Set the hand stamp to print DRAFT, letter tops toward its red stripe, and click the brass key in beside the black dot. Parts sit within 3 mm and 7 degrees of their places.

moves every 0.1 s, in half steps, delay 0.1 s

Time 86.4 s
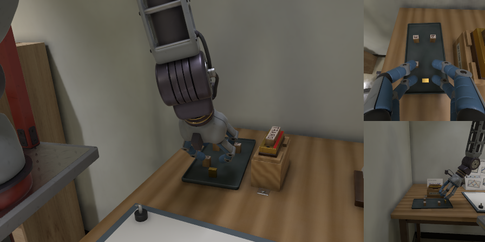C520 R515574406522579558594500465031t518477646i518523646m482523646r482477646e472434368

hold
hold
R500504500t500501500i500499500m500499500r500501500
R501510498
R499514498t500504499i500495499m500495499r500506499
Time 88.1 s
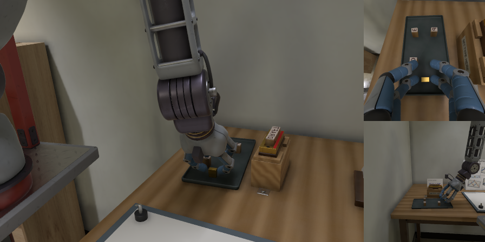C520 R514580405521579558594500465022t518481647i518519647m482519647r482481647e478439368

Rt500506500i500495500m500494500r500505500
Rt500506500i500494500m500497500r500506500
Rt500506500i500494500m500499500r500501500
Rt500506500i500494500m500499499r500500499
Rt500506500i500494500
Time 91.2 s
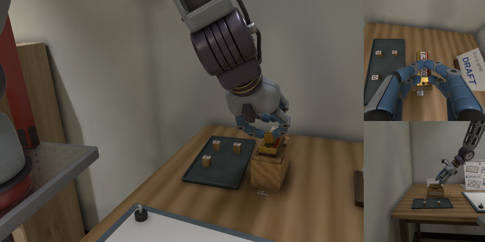C520 R543557398543574552587481455000t518494646i518507646m482515647r482485647e466430366

R501508502
R499504502
R498502501
R495502503499500502500
R498504501501500504500
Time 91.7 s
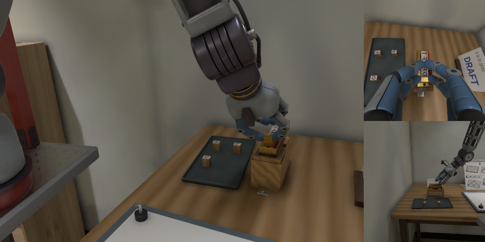C520 R543559399543574552587481455000t518494646i518507646m482515647r482485647e468431366

R502504499504500509500
R507506496507500519500
R509506496508500523500
R505506495504500516500
hold
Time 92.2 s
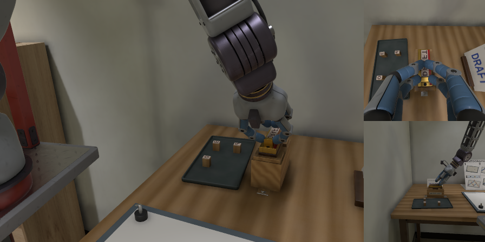C520 R544560398533576556589495455000t518494646i518507646m482515647r482485647e471433365

R500500500
hold
R500500500501500502500r500506498
R502500499503500505500t500498499i500501499m500496498r500503498
R504502499502498507500t500491500i500509500m500501499r500498499
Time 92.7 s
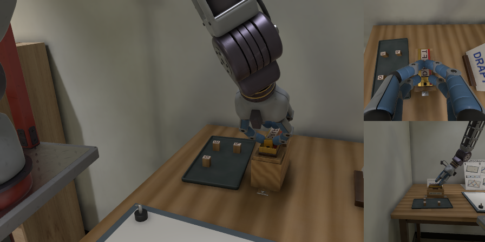C520 R544560398531577556589497455000t518494646i518507646m482515647r482485647e471433364

R504502499500500506500t500486501i500513501m500505500r500494500
R501500498t500488501i500512501m500506500r500494500
R498496499500500500500
R500492500r500498500
R500488500i500502500
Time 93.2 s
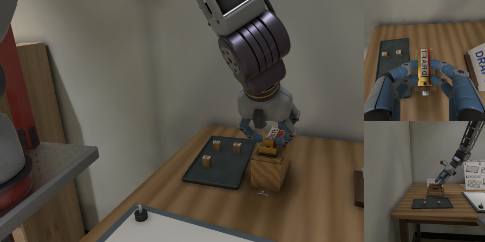C520 R544560398529577557589500455025t518479647i518520647m482521647r482479647e472434364

R498486499t500502500i500498500m500497500r500502500
R496488499500498500500t500505500i500495500m500494500r500505500
R496490499t500505500
Rt500505500i500495500m500494500r500505500
R500498500t500505500i500495500m500494500r500505500
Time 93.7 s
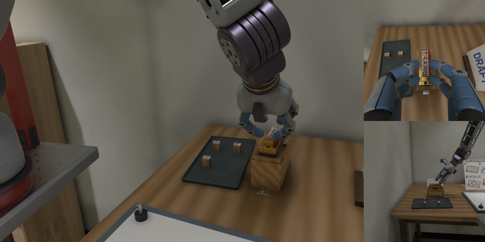C520 R543557398529577557590500456017t518484647i518516647m482516647r482483647e470432364

Rt500505500i500495500m500494500r500505500
R500502500t500505500i500495500m500494500r500505500
R500504500t500505500i500495500m500494500r500505500
R500504500t500505500i500495500m500494500r500505500
R500506500t500505500i500495500r500505500
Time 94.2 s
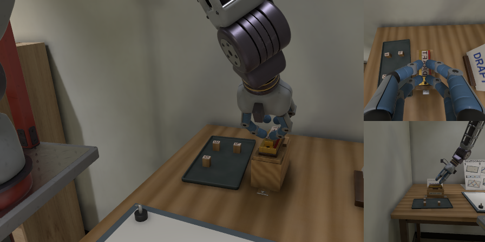C520 R543557398528577557590500456002t518492647i518509647m482508647r482490647e470432364

R500508500i500495500r500505500
R500508500t500504498i500494497m500493497r500506497
R500512500t500505498i500493497m500493497r500507497
R500514500
R498516499
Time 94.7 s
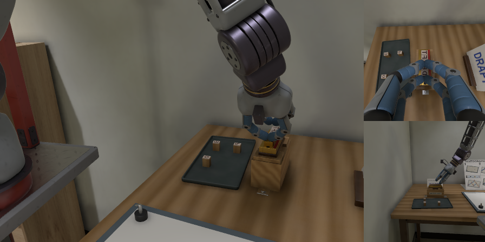C520 R544559398529577557590499456000t518494647i518507647m482505646r482493646e471433364

R498516501
Rt500504498r500506498
Rm500495498
hold
Rt500503498i500494497r500505498
R498516499
hold
R498508499i500495498
R498496499i500496498m500496498
R496476499t500497500i500502500m500503500r500498500
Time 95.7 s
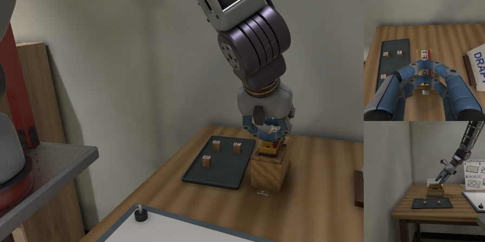C520 R544559398529577557590499456000t518494646i518506647m482505646r482493646e471433364

R493452496500502500500t500485501i500514501m500515501r500486501
R480438488500506500500t500479500i500522500m500523500r500479500
R467434483500510500500t500481500i500520500r500481501
R457432476500514500500m500513500
R448432469500516500500t500496500i500505500m500505500r500495500
